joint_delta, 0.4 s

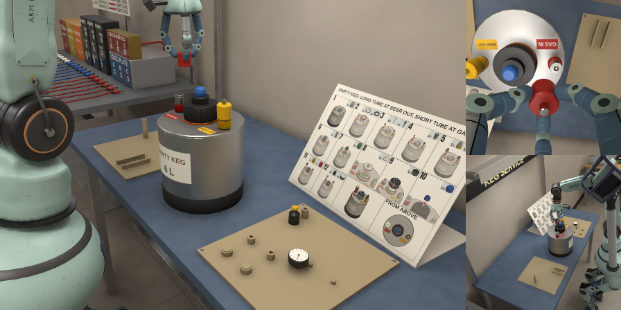R joints -19 -6 103 -4 74 -49, 349 109 358, 0 -1 -100, 36 93 -1, 29, tips 0 -22 147, 20 11 147, -20 11 148. Torso joints 222. Base. Camera -136 -755 556, 53 73 -43, 81 -59 1

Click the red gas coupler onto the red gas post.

R469520556500426535485t500510496i488494495m514491493
